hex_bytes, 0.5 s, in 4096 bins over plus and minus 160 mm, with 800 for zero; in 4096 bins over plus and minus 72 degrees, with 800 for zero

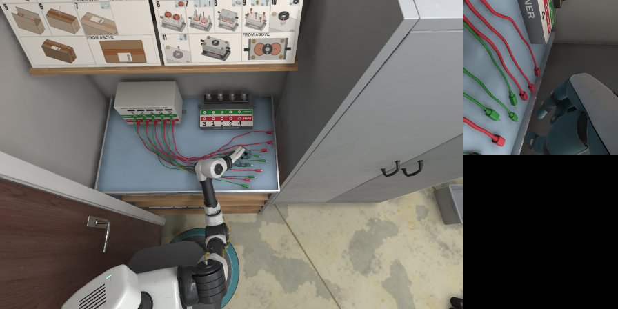R 58 1111 378, 72 69 -12, 18 -2 98, 10, tips 15 29 124, 15 65 125, 7 43 74, -10 40 66, -21 39 60. Base. Camera 2094, -1 94 34, 100 1 0

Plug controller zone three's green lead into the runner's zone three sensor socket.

85780084A8057EA7DCE37800800800800800800800800800800800800800800800800800800
